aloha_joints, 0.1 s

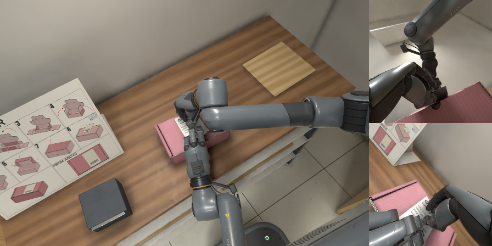R joints 42 20 -61 90 24 -70 49, 563 53 90, -12 -4 -99, 93 35 -12, 13, tips 18 32 123, 25 61 124, 6 62 124, -13 40 67. L joints -23 0 -28 93 3 34 -5, 497 57 103, 88 -32 -34, -36 -1 -93, 15, tips 15 -30 124, 25 -62 124, 6 -61 123, -13 -42 58. Torso joints 762. Base. Camera 158 202 858, 46 -15 -88, -43 -90 -7
[-0.394, -0.003, -0.493, 1.622, 0.056, 0.596, -0.088, 0.16, 0.015, -0.030, 0.124, 0.025, -0.062, 0.124, 0.006, -0.061, 0.123, -0.013, -0.042, 0.058, 0.727, 0.354, -1.063, 1.566, 0.413, -1.226, 0.862, 0.14, 0.018, 0.032, 0.123, 0.025, 0.061, 0.124, 0.006, 0.062, 0.124, -0.013, 0.040, 0.067, 0.762, 0.000, 0.000, 0.000]

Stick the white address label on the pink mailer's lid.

[-0.425, 0.004, -0.504, 1.642, 0.049, 0.604, -0.090, 0.18, 0.018, -0.029, 0.123, 0.025, -0.063, 0.125, 0.006, -0.063, 0.125, -0.013, -0.041, 0.063, 0.722, 0.353, -1.069, 1.554, 0.413, -1.221, 0.862, 0.16, 0.018, 0.032, 0.124, 0.025, 0.066, 0.126, 0.006, 0.062, 0.124, -0.013, 0.040, 0.067, 0.761, 0.000, 0.000, 0.000]
